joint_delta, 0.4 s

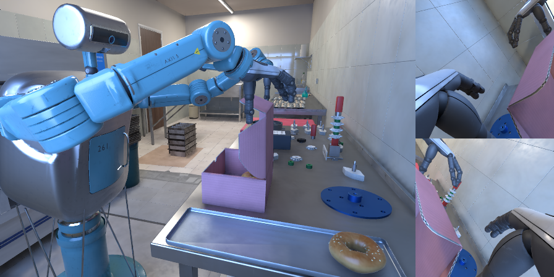R joints 111 36 -71 82 87 -53 13, 685 -96 299, 23 33 -92, 75 54 38, 96, tips 15 -13 123, 21 105 124, 4 106 125. L joints 103 27 -39 49 92 -78 -32, 720 195 298, 14 -37 -92, -61 70 -38, 96, tips 16 12 123, 21 -106 124, 4 -107 125. Torso joints 157. Base. Camera 667 -702 380, -21 94 -26, 98 21 -2

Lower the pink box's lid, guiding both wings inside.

R472492495493498509500496t500505501i500491501m500495500 L474493496499493509505496t500494501i500505501m500506500 B500500500
